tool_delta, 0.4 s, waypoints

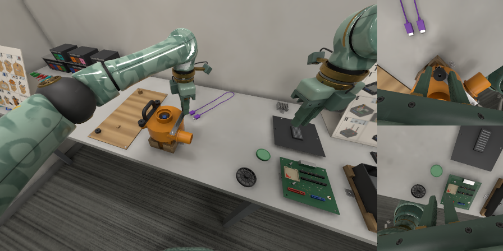R 302 275 263, 2 100 0, 99 -2 17, 14. L -15 348 404, 0 100 0, 25 0 -97, 32. Base. Head 0 48. Camera 1294, 0 74 67, 100 0 0

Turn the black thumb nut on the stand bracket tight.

R500500500 L500500501500500403505 B500500500
